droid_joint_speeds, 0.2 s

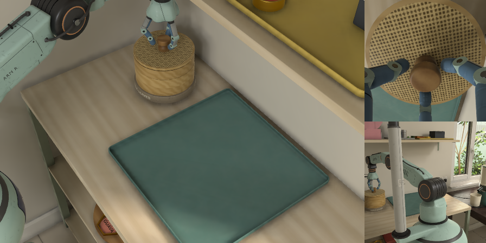R joints -14 63 33 -1 79 43, 673 172 179, 0 0 -100, 88 -47 0, 49, tips 0 -33 146, 29 16 146, -28 16 147. Torso joints 309. Base. Camera -1 -855 1122, 40 55 -73, 81 -59 0

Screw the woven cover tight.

[0.00, 0.07, -0.15, 0.01, 0.11, -2.03, 0.65, 0.000, 0.000, 0.000, 0.000, 0.000, 0.000, 0.000, 0.000, 0.000, 0.000, 0.000, 0.000, 0.00]
